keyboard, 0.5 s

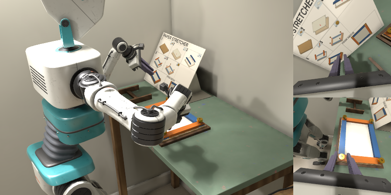R 21 707 1188, -25 81 53, 90 -1 43, 38. L -21 652 1694, 55 73 41, 1 48 -88, 14. Base. Camera 771, -3 43 90, 100 7 0

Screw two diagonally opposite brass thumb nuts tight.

R> r15 w1 k2 q40 l25 L> d23 f7 s42 k39 q20 l19 z24
